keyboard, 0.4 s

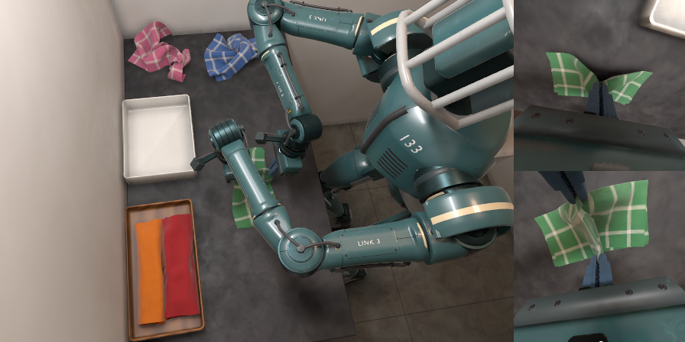R 104 992 459, -28 96 -8, -17 3 99, 3. L 4 971 436, 13 99 1, -16 1 99, 3. Camera 1063, 5 91 42, 100 -6 0

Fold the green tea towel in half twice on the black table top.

R> f3 z2 L> f1 x3
